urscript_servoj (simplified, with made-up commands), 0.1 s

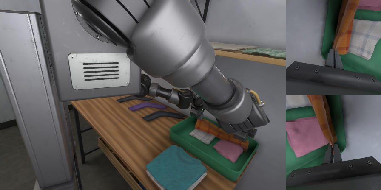R joints 51 3 -55 34 -26 -32 -37, 735 -100 90, 53 15 -83, 78 30 55, 6. L joints 29 -5 -37 60 34 -64 -66, 654 128 91, 51 20 -84, -78 -30 -55, 2. Torso joints 934. Base. Camera 16 -485 585, 34 85 -41, 94 -35 5
right: servoj([0.8950, 0.0506, -0.9664, 0.5863, -0.4567, -0.5549, -0.6455])
right: rq_move(242)
left: servoj([0.5101, -0.0846, -0.6381, 1.0443, 0.5984, -1.1138, -1.1487])
left: rq_move(250)
set_torso([0.934])
set_base([0.000, 0.000, 0.0000])

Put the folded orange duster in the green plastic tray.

right: servoj([0.8769, 0.0630, -0.9717, 0.6105, -0.4498, -0.5583, -0.6416])
right: rq_move(238)
left: servoj([0.4975, -0.0864, -0.6469, 1.0420, 0.6040, -1.1020, -1.1425])
left: rq_move(255)
set_base([0.000, 0.000, 0.0004])
